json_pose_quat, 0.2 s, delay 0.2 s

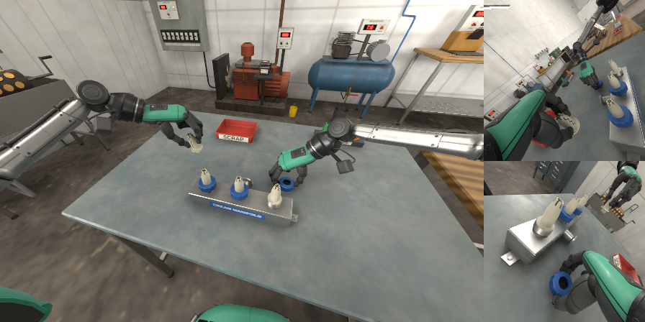R 495 -81 17, 1 0 -100, -3 100 0, 46, tips 15 14 125, 24 75 125, 7 76 126, -10 40 66, -22 40 59. L 504 206 156, 15 -33 -93, -42 83 -36, 17, tips 15 -29 124, 23 -61 125, 6 -61 125, -10 -43 56, -22 -42 51. Base. Head 7 35. Camera 146 12 430, 72 11 -68, 13 -99 -2
{"right": {"position": [0.495, -0.081, 0.017], "rotation": [0.003, -0.013, 1.000, 0.000], "gripper": 0.046, "thumb": [0.015, 0.014, 0.125], "index": [0.024, 0.075, 0.125], "middle": [0.007, 0.076, 0.126], "ring": [-0.010, 0.040, 0.066], "little": [-0.022, 0.040, 0.059]}, "left": {"position": [0.504, 0.206, 0.156], "rotation": [0.038, -0.224, 0.957, -0.181], "gripper": 0.017, "thumb": [0.015, -0.029, 0.124], "index": [0.023, -0.061, 0.125], "middle": [0.006, -0.061, 0.125], "ring": [-0.010, -0.043, 0.056], "little": [-0.022, -0.042, 0.051]}, "base": [0.000, 0.000, 0.000], "head": [0.131, 0.619]}

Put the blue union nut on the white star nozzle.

{"right": {"position": [0.494, -0.081, 0.036], "rotation": [0.002, -0.036, 0.999, -0.001], "gripper": 0.028, "thumb": [0.016, 0.037, 0.120], "index": [0.023, 0.065, 0.123], "middle": [0.006, 0.065, 0.123], "ring": [-0.010, 0.040, 0.061], "little": [-0.021, 0.041, 0.056]}, "left": {"gripper": 0.003, "thumb": [0.016, -0.039, 0.121], "index": [0.022, -0.056, 0.123], "middle": [0.006, -0.057, 0.123], "little": [-0.021, -0.041, 0.051]}}
